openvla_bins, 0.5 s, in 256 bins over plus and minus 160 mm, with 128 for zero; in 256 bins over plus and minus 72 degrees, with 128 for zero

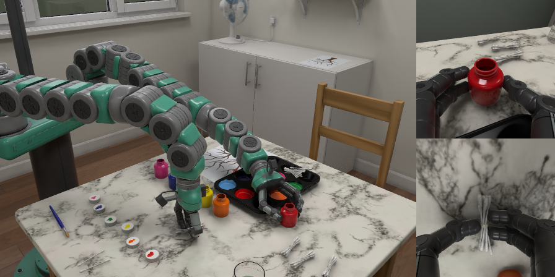R -49 245 1004, 0 90 43, -43 -39 82, 7, tips 0 -14 130, 12 10 131, -12 10 131. L 214 200 1026, 37 66 -65, -93 20 -32, 40, tips 0 29 146, 12 -29 146, -12 -28 146. Camera 1389, 0 -90 -43

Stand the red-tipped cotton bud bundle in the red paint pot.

128 126 127 128 128 128 0 128 129 128 128 127 128 128 127 128 128 128 128 128 128 128 51 128 128 128 128 128 128 128 128 128
